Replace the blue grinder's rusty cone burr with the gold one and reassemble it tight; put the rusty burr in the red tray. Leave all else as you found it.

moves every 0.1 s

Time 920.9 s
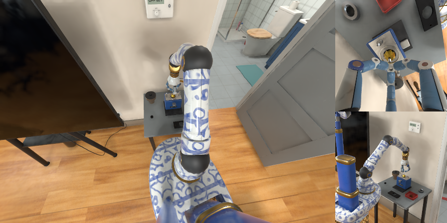C556 R511657402499600499421499439014t500485632i513507631m487507631e523553332

R501510504
hold
hold
R500500500
Ri496497498
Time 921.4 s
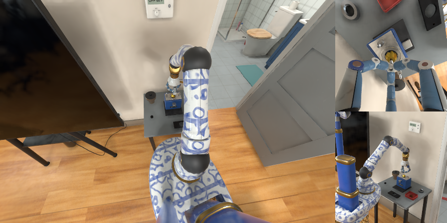C556 R511659402499600500420499439014t500485632i513507631m487507631e523555333

hold
hold
R500503499
R499506499
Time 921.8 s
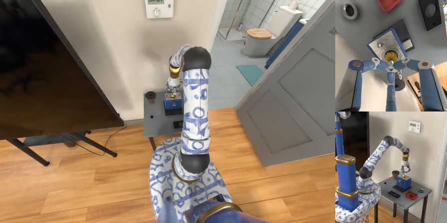C556 R511659402499600500420499439014t500485632i513507631m487507631e523555333

R499507499
R500507500
R500507500
R500508500
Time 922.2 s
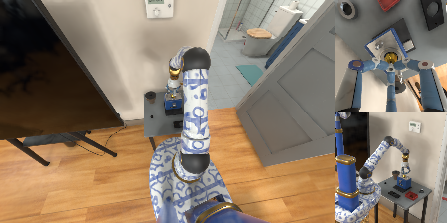C556 R511663402499600500420499439014t500485632i513507631m487507631e523556334

R500509500
R500509500
R500507500
R500505500501500500500
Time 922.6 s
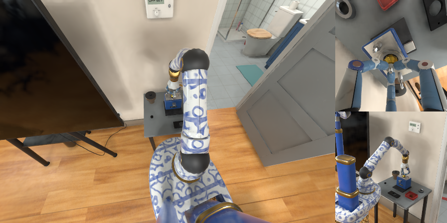C556 R511666402499600500420499439014t500485632i513507631m487507631e523557336

hold
hold
Rt500503498i496498498m504498498
Rt500501499i499499499m501499499
